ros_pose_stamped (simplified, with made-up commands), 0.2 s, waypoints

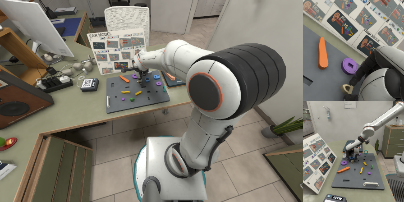R 589 246 40, 0 0 -100, 97 24 0, 9, tips 21 45 177, 22 89 179, 9 62 105, -14 57 94, -30 55 85. Camera 12 157 602, 56 0 -83, 0 -100 0
pose: {position: {x: 0.5890, y: 0.2464, z: 0.0402}, orientation: {x: 0.618, y: 0.786, z: 0.001, w: 0.001}}
gripper: {position: 0.0092}
thumb: {thumb_x: 0.0212, thumb_y: 0.0448, thumb_z: 0.1773}
index: {index_x: 0.0216, index_y: 0.0892, index_z: 0.1789}
middle: {middle_x: 0.0088, middle_y: 0.0615, middle_z: 0.1051}
ring: {ring_x: -0.0141, ring_y: 0.0570, ring_z: 0.0941}
little: {little_x: -0.0302, little_y: 0.0554, little_z: 0.0848}

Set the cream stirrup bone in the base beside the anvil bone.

pose: {position: {x: 0.5891, y: 0.2460, z: 0.0431}, orientation: {x: 0.619, y: 0.785, z: 0.006, w: -0.003}}
gripper: {position: 0.0000}
thumb: {thumb_x: 0.0223, thumb_y: 0.0606, thumb_z: 0.1720}
index: {index_x: 0.0241, index_y: 0.0743, index_z: 0.1738}
middle: {middle_x: 0.0088, middle_y: 0.0617, middle_z: 0.0996}
ring: {ring_x: -0.0141, ring_y: 0.0570, ring_z: 0.0901}
little: {little_x: -0.0292, little_y: 0.0554, little_z: 0.0808}
